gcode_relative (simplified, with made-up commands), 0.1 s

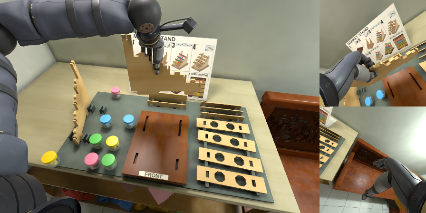R 399 -457 1148, 0 0 -100, 100 0 0, 96, tips 15 -12 123, 21 106 124, 4 106 125, -13 107 122, -28 104 102. L 563 216 1071, -2 -2 -100, -95 -30 3, 4, tips 15 -36 125, 20 -55 126, 4 -55 125, -12 -54 122, -28 -53 108. Base. Head 22 46. Camera 125 30 1374, 64 26 -72, 38 -93 0

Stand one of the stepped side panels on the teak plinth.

T2 G91 G1 X-5.8 Y-0.8 Z-2.2 A-1.2 B0.9 C6.8 S0.0
